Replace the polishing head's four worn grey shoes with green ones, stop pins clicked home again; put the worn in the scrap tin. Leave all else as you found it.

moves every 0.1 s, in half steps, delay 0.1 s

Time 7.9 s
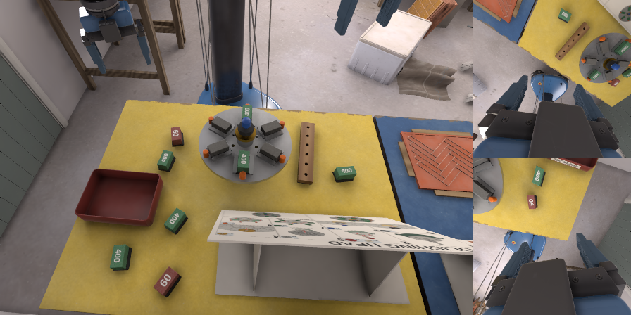C557 R437602383500600500406500466094e451567458 L569578385500600500406500466094e564544461

hold
B501500500
B504499499
L500500500 B508498497
B512498495
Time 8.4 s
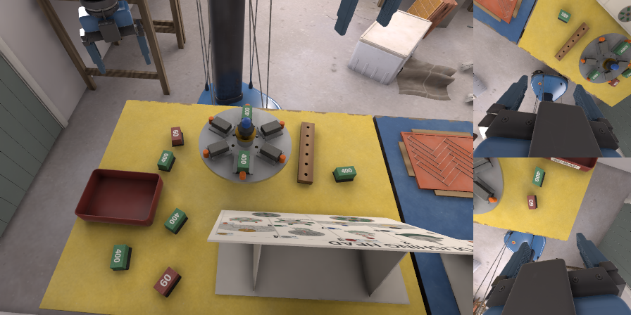C557 R437602382500600500406500466094e451567457 L568577384500600500406500466094e564544460

B516498494
B520497494
B523495493
B525495491
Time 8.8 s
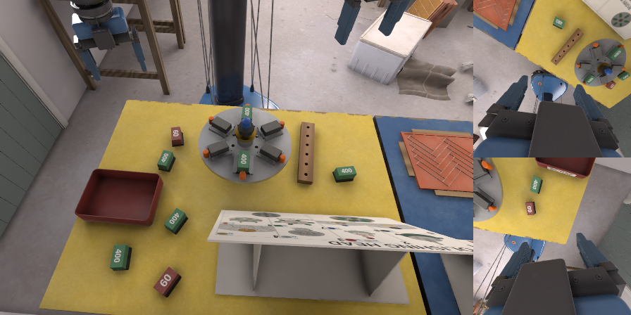C557 R436602375500600500405500468094e451567451 L567578375500600500405500468094e564544452

B527495490
B529495490
B531494490
B532494489
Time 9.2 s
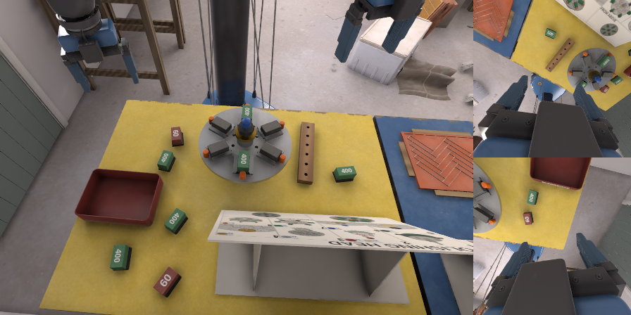C557 R433602365500600500404500471094e451567440 L564578360500600500404500471094e563544438

B532494489
B532494489
B531494490
B530495490
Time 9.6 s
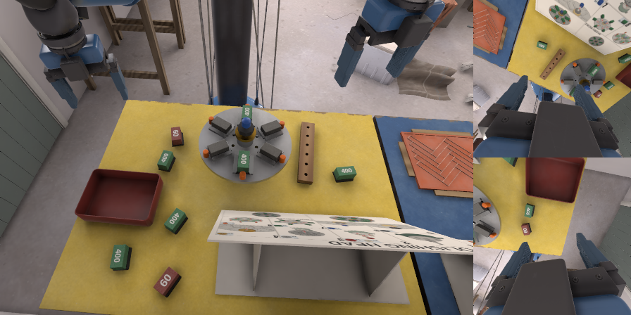C557 R430603352500600500403500474094e450567428 L561578343500600500403500474094e562544422

B528495490
B526495491
B524495492
R500498502 B521496492
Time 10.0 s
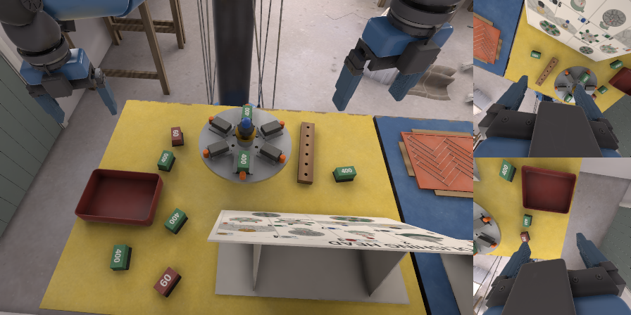C557 R427603343500600500403500477094e449567417 L558578331500600500403500477094e561544407

B518497494
B514498495
B511498496
B507499498
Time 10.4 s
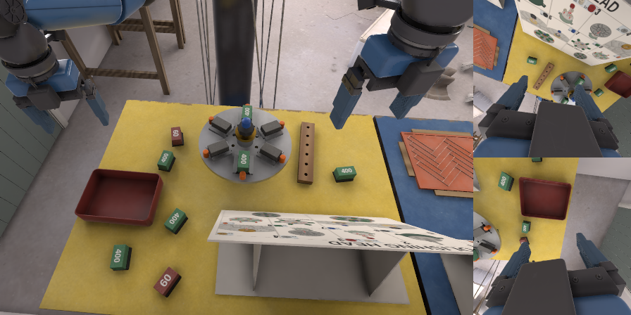C557 R424603336500600500402500479094e448567409 L555578320500600500402500479094e560544398

hold
hold
hold
R500502502 L500502502
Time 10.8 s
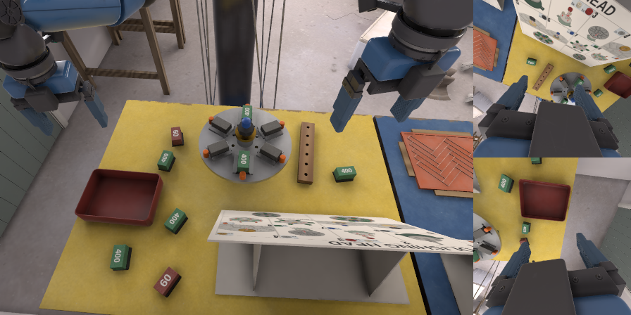C557 R424603335500600500402500479094e448567408 L555578319500600500402500479094e560544396

R500516500e500516500 L500516500e500516500
R500534498e500534500 L500534498e500534500
R500546498e500544500 L500546498e500544500
R500550500e500544502 L500550500e500544502
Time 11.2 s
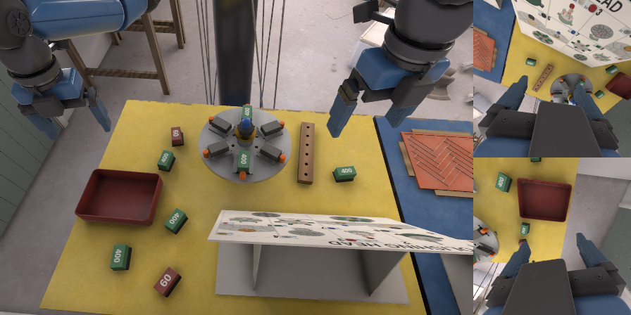C557 R424608335500600500402500479094e448571408 L555583320500600500402500479094e560547396

R500548502e502542502 L500548502e500544502
R500540502e500540500 L500540502e500540500
R500534502e500538498 L500532502e500538498
R500524500e499538496 L500524500e501536496
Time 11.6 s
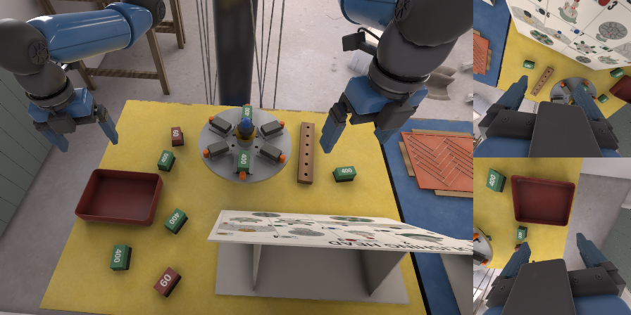C557 R424618335500600500402500479094e448581408 L555594320500600500402500479094e560557396

R500510500
hold
hold
hold
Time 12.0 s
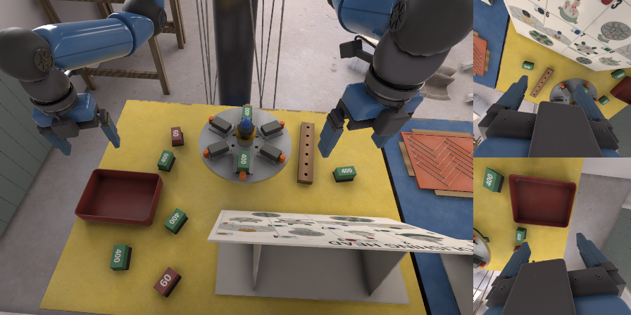C557 R424620335500600500402500479094e448585408 L555595319500600500402500479094e560562396

hold
R502504500500512500460 L487506506500506500460
R502508498500526500460 L470514510500516500460
R503510496500532500460 L451524515500526500460
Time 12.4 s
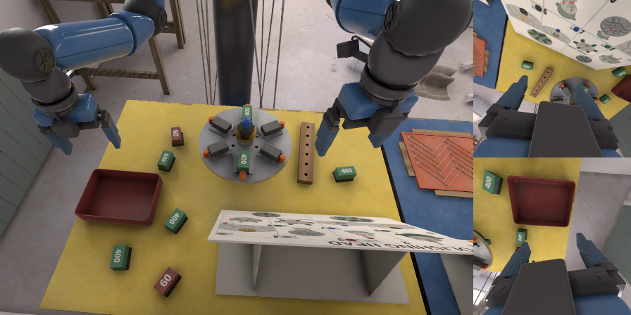C557 R424621335500600500401500485094e448585408 L553597321500600500402500483094e559562396

R502510498500534500500 L438530521500532500500
R504510499500536500460 L432532524500536500500
R504510499500536500464 L430532522500536500460
R504508499500536500500 L430534524500536500460
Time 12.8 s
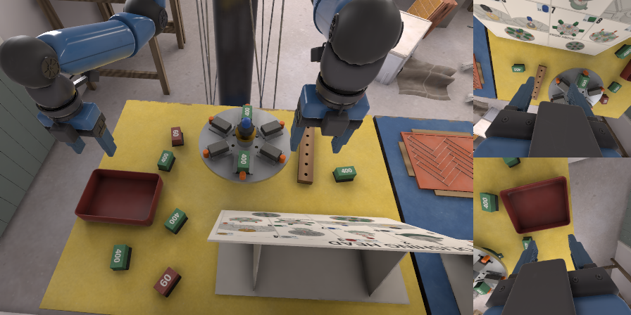C557 R425623335500600500401500513056e448585408 L539603325500600500400500508061e554565400

R504510499500536500500 L430534522500536500473
R504510499500534500500 L432532522500536500500
R502510498500534500500 L432532524500536502500
R502510498500536500500 L430534524500536502500
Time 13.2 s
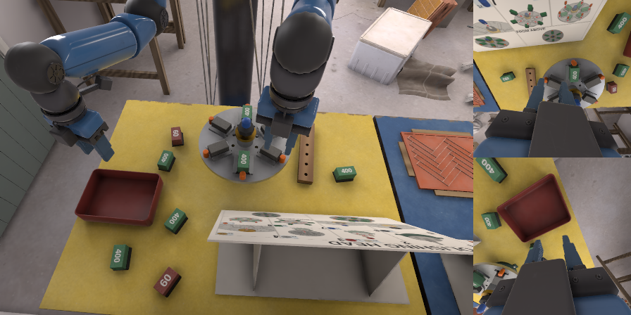C557 R426626334500600500408500539042e449586408 L523611330500600500407500536027e547568404

R504510499498536500500 L430532522500536500500
R504510499498534500500 L432532522500536500500
R504510499500534500500 L432532522500536502500
R504510499500534500500 L430532524500536502500
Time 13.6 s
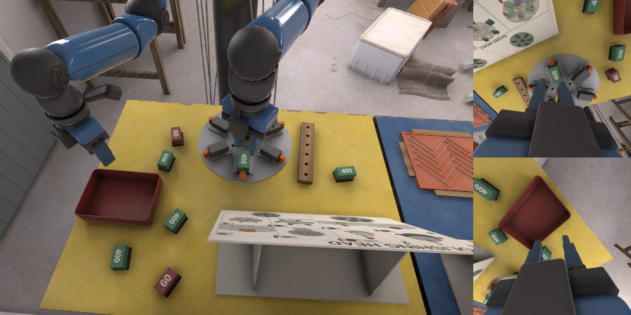C557 R427628334500600500422500563042e449586409 L507619335500600500420500560027e540568407

R505510497500534500500 L430532522500538500500
R505510497500536500500 L430532522500538500500
R502508498500536500500 L432532522500536500500
R502508500500532500500 L438536521500532502500
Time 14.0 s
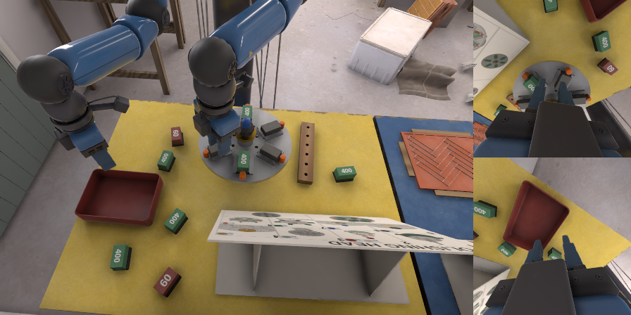C557 R427630333500600500440500580042e450586409 L494625339500600500438500579027e533566409

R502508498500526500500 L447538518498528502500
R502504498500514500500 L470544514500516500500
L491546505500506500500
L500540502
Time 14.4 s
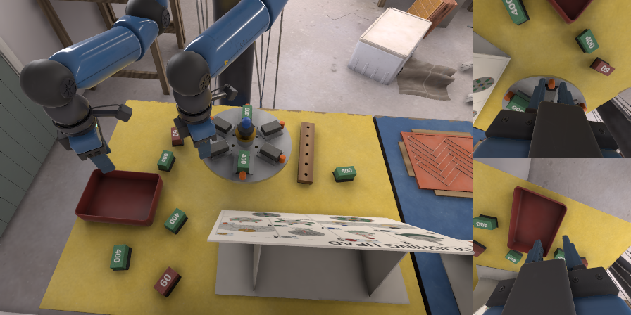C557 R428632333500600500456500590042e450586409 L482635343501600500456500590027e527563408

L502526502
L502512500
hold
hold
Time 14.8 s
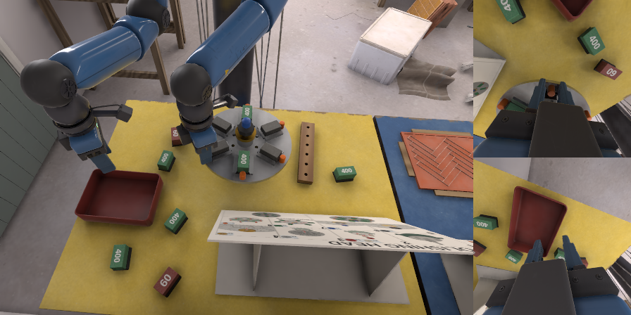C557 R428632333500600500456500590042e450586409 L483641343500600500456500590027e526562407

L500500502500500500472
hold
hold
hold
hold
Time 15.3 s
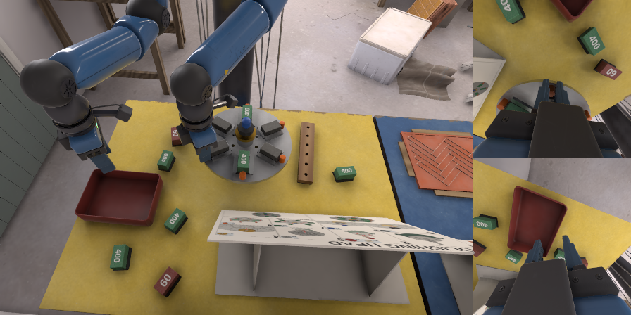C557 R428632333500600500456500590042e450586409 L483641344500600500456500590015e526562407

hold
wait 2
L500484500
L500468500
L502452498
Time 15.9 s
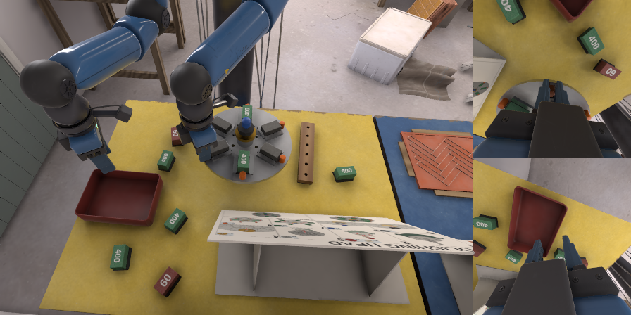C557 R428632332500600500456500590042e450586409 L483639343500600500456500590013e526562408

R503498505 L508448497
R513498506 L531462492
R529498506 L557474484
R557498510 L580484475
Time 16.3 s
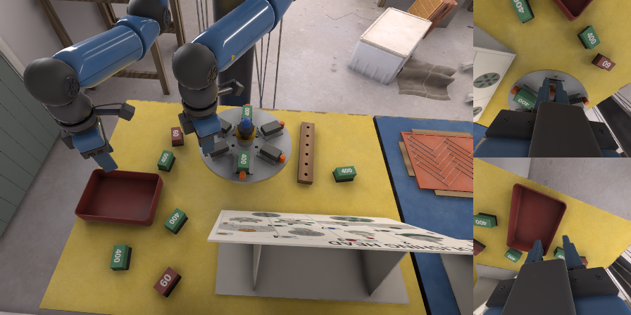C557 R430631334500600500456500590042e450586409 L487629342500600500456500590013e529565409

R581498516 L595490471
R594496522 L601496472
R597496524 L601498472
R597498524 L599506472
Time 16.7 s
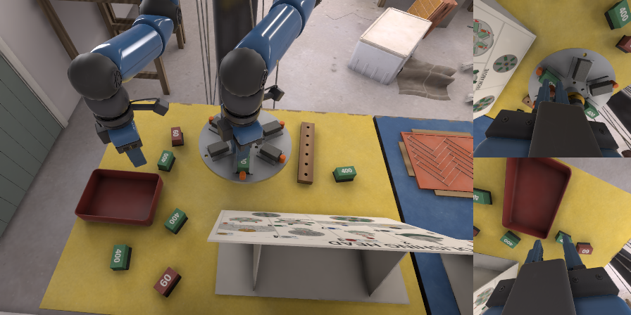C557 R448631337499600500456500590042e456588414 L509628336500600500456500590013e539570409

R596498524 L595512471
R596496522 L582516476
R598498522 L568514480
R596498522 L546510487
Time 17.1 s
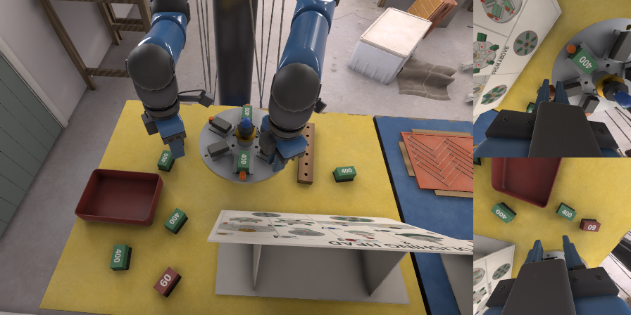C557 R470630343499600500456500590042e461590420 L528631330500600500456500590013e549571407

R592498522 L527504492
R578502518
R560508515 L502500500
R537524509
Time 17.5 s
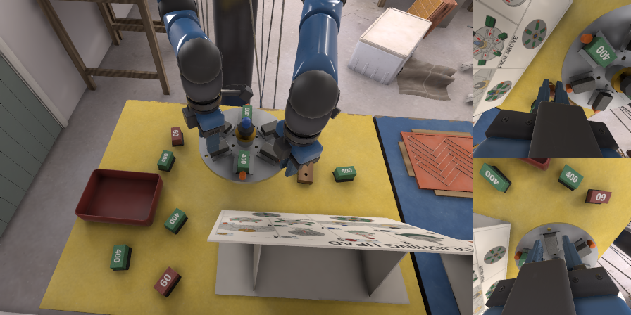C557 R489631347499600500456500590042e465590421 L534632329500600500456500590013e551571406

R516538504
R504536501
R500524500
R500512500
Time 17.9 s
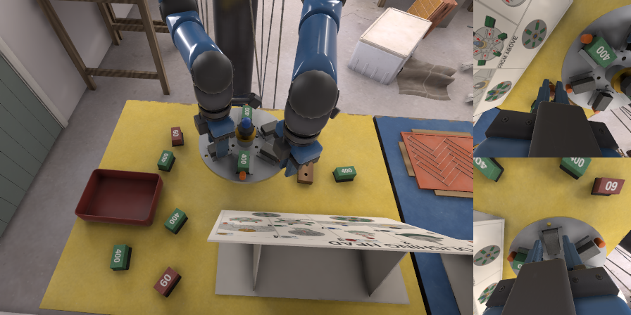C557 R492638348500600500456500590042e466590423 L534632328500600500456500590013e551571406

hold
hold
R500498500500500500460
hold
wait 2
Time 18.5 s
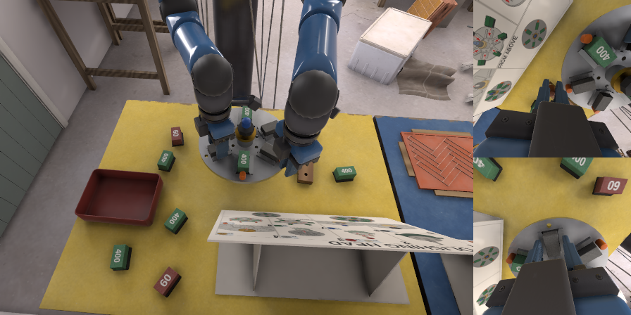C557 R492639348500600500456500590042e466590423 L534632329500600500456500590013e551571406

hold
hold
hold
hold
R487498494
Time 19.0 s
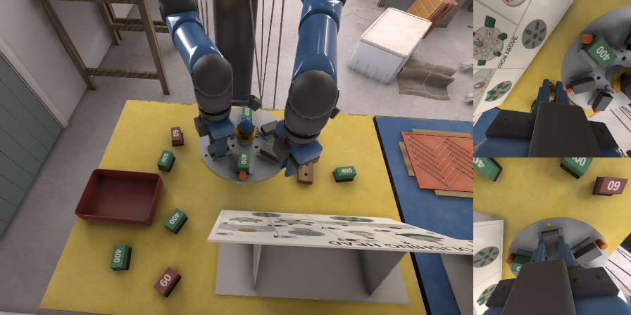C557 R492639348500600500456500590026e466590423 L534632329500600500456500590013e551571406

R470498485
R453500479
R445498474
R455492477
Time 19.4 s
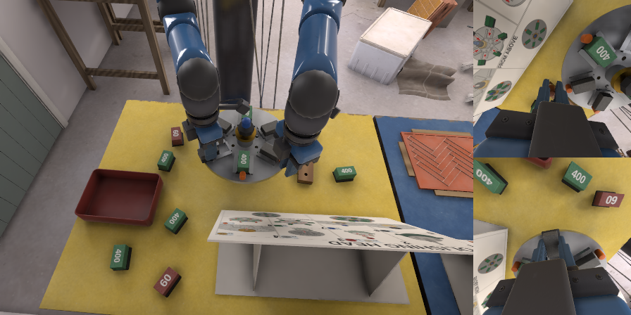C557 R484639344500600500456500590026e465590421 L534632329500600500456500590013e551571406

R466486483500496500500
R467484479498484502500
R462488472498472502500
R458496468500466500500
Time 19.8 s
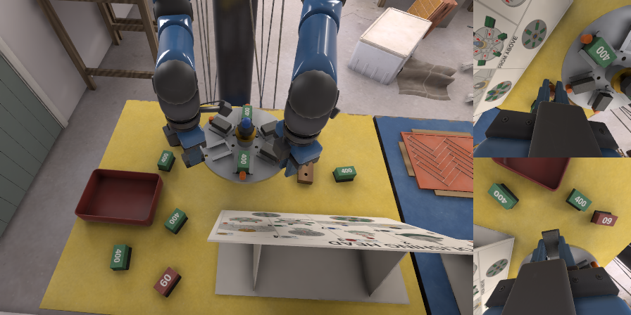C557 R476636339500600499448500586026e463589418 L534632329500600500456500590013e551571406

R457504465500464500500
R457510465500464500500
R457510465500466500500
R457508465500464500500
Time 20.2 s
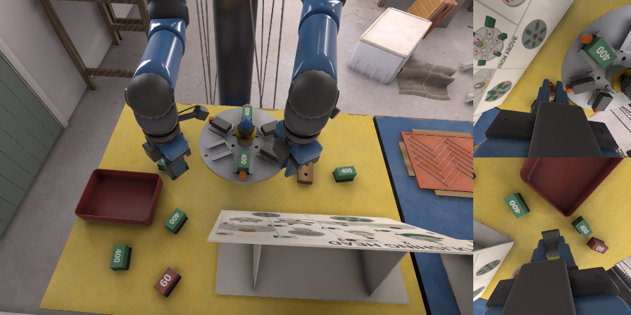C557 R466638331500600500427500568026e461587412 L534632328500600500456500590013e551571407

R457508465500464502500
R455508465500464502500
R455508465498464500500
R457508465498464500500
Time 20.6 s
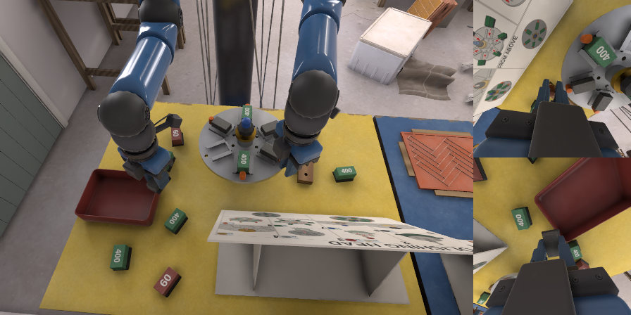C557 R457640324500600500412500548026e459584404 L534632329500600500456500590013e551571407

R456508467500464500500
R456508467500464500500
R458508468500466500500
R467506475500476502500
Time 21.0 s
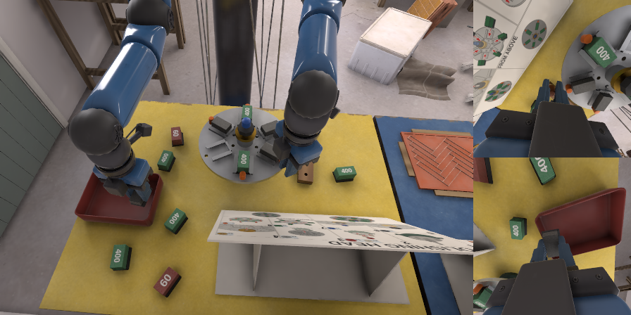C557 R446642316501600500402500518026e455580396 L534632329500600500456500590013e551571407

R480502485498484502500
R491500495
R498498498500498500500
hold
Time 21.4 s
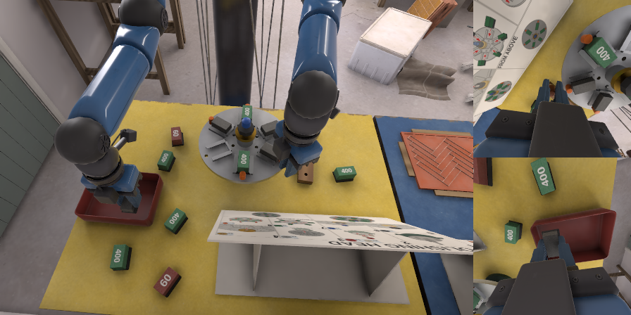C557 R442643312500600500400500508026e453578392 L534632328500600500456500590013e551571406

hold
R500514500
R500532500
R500546502
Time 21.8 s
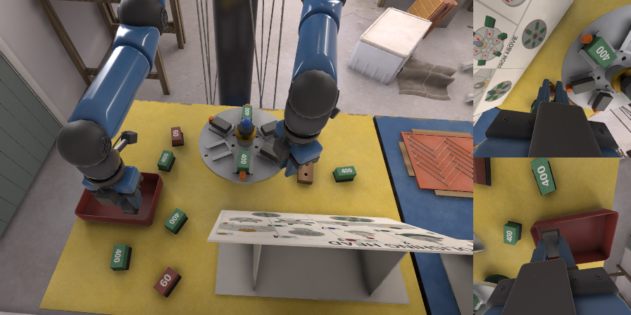C557 R443645312500600500400500508026e453577391 L534632329500600500456500590013e551571406

R500554502
R500544500
R502526500498500500510
R502510500
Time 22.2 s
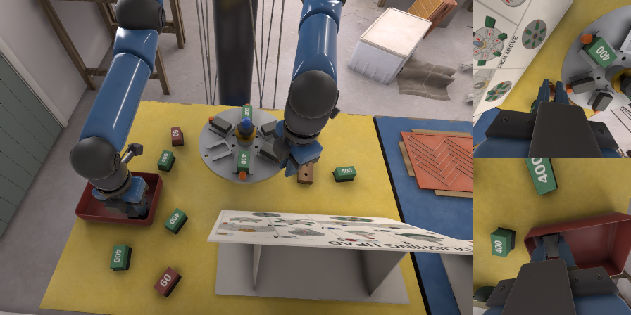C557 R443656312500600500400500508026e452576389 L534632328500600500456500590013e551571406

R500502502
hold
hold
R500500500
hold
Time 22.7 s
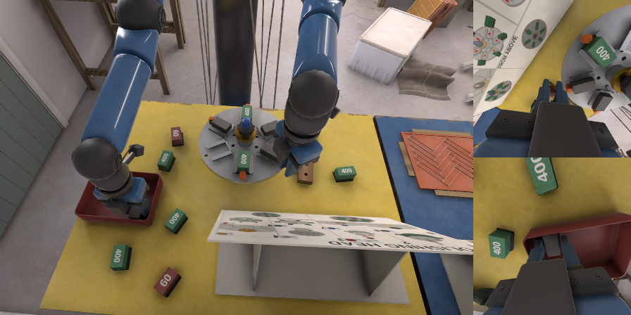C557 R443656312500600500400500508036e452576389 L534632329500600500456500590013e551571406

hold
hold
R500484500
R502468500
R508458499500504500500
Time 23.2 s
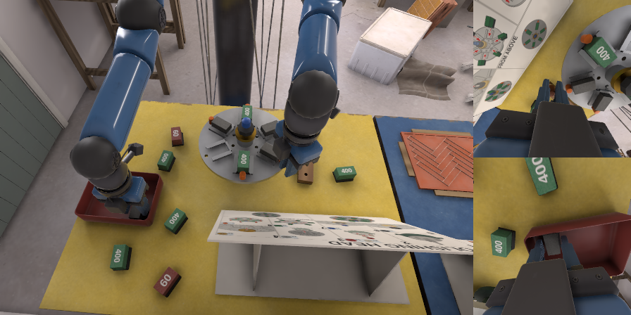C557 R443654312500600499400500508036e452576389 L534632328500600500456500590013e551571406

R519456497500510500505
R538470491502520500500
R557486486502530500500
R565496481500534500500
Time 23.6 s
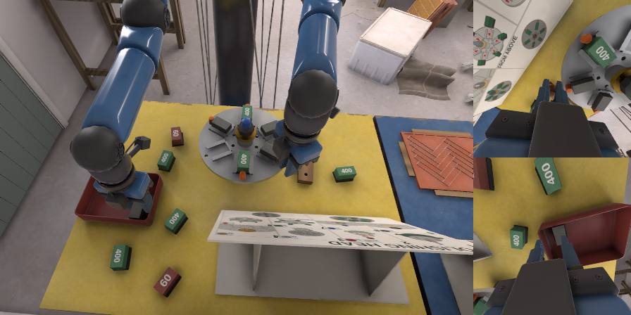C557 R449647311500600500402500520036e454577390 L534632329500600500456500590013e551571406

R567502482500536500500
R563508483500534500500
R555516486500528500500
R538518491498520500500
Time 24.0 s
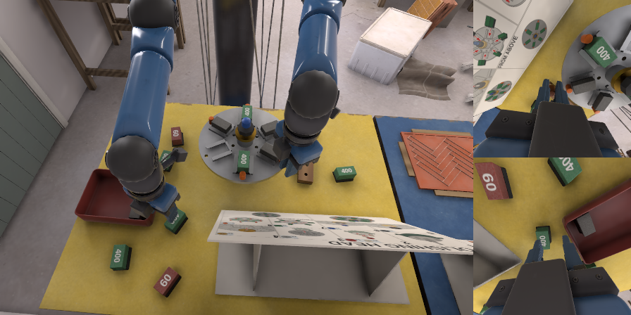C557 R463648307499600500411499545041e460574386 L534632328500600500456500590013e551571406

R519516497498510498500
R506508499
R500500498500500500500
R500500500
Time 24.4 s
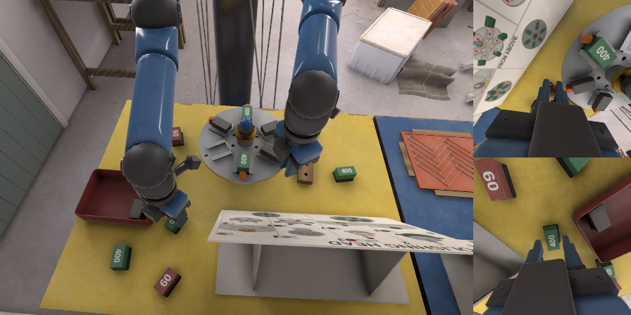C557 R467651306500600500414500551041e462572383 L534632329500600500456500590013e551571406

hold
R500502502
R500514500
R498528500
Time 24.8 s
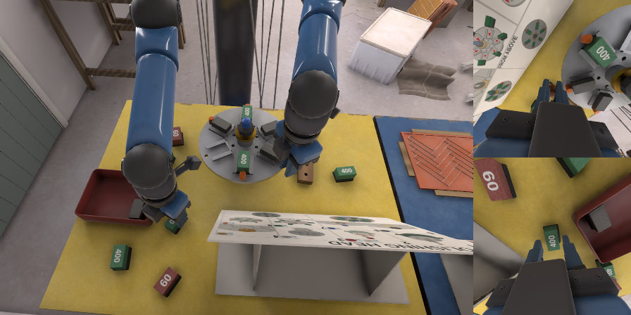C557 R467651306500600500414500551041e463571383 L534632329500600500456500590013e551571406

R498530500
R500524500
R500512500
hold
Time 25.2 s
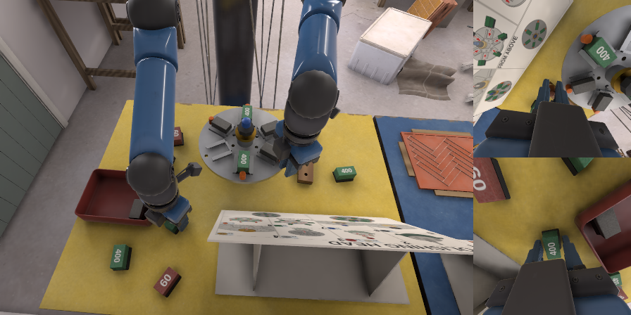C557 R467658306500600500414500551041e463569380 L534632328500600500456500590013e551571406

R500498500
R500500502500500500460
R500500500
hold
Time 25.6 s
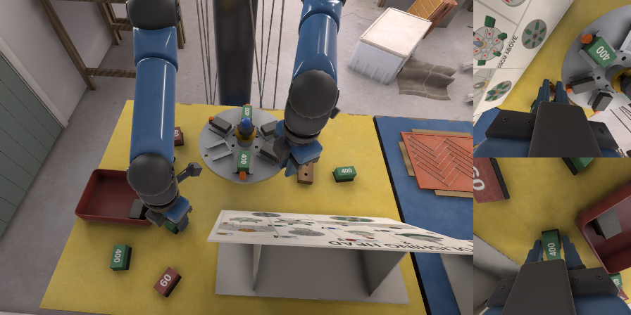C557 R467658306500600500414500551041e463568380 L534632329500600500456500590013e551571406

hold
hold
hold
hold
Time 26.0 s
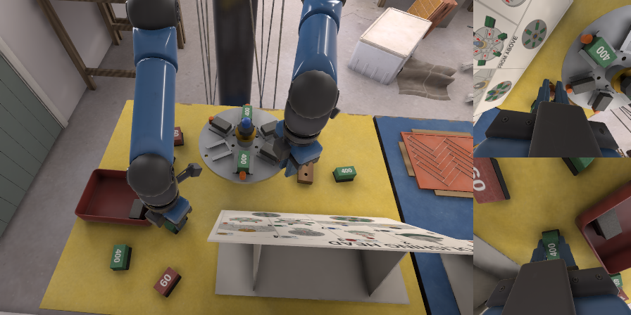C557 R467658306500600500414500551027e463568380 L534632329500600500456500590013e551571406

hold
R500482502
R502464502500502500500
R505450509500506500500
R507444523500510500500
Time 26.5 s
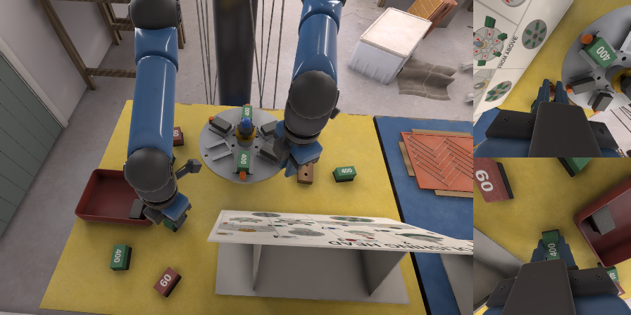C557 R467652306500600500414500552027e463571382 L534632328500600500456500590013e551571406

R515452549500520500500
R522462568500530500500
R525468578502536500500
R527470581502538500500
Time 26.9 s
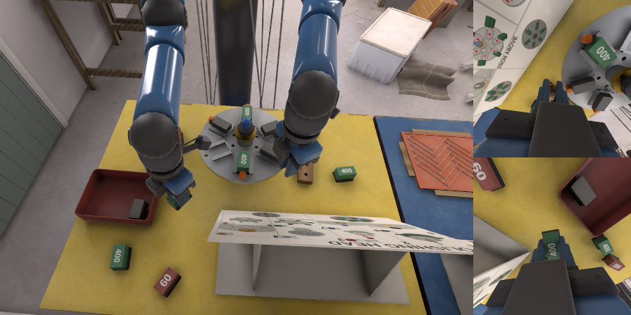C557 R471642318500600499425500566027e463580396 L534632328500600500456500590013e551571406

R527472581502538500500
R527474579502538500500
R524480570500532500500
R520488557500526498500
